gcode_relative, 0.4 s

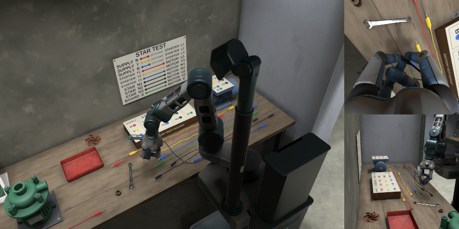R 391 313 876, 15 9 -98, 32 -95 -3, 0, tips 0 -16 158, 24 0 161, 0 -23 98, 2 0 145. Base. Camera -532 624 2006, 67 -32 -67, -49 -87 -7

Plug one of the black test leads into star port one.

G91 G1 X61.9 Y-71.8 Z6.6 A-1.4 B-5.3 C7.2 S0.0
